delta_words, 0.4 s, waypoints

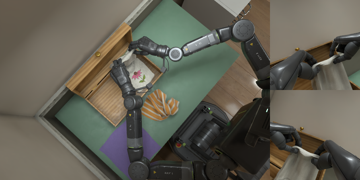R -14 1122 374, -73 68 3, -60 -67 44, 1, tips 14 39 124, 17 56 125, 6 55 125, -10 42 56, -22 42 51. L -68 1121 311, -12 68 72, 51 67 -54, 0, tips 21 -41 123, 22 -60 126, 4 -53 123, -10 -43 56, -22 -42 51. Base. Camera 2115, 0 99 15, 100 0 0

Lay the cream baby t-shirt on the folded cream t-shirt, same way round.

R left 18 down 25 away 17 tipaway 0 close 1t506534482i503482492m499483490r500500500l501500500 L left 18 down 26 away 16 close 1t499470484i498520491m501512493r500500500l501501501 B500500500
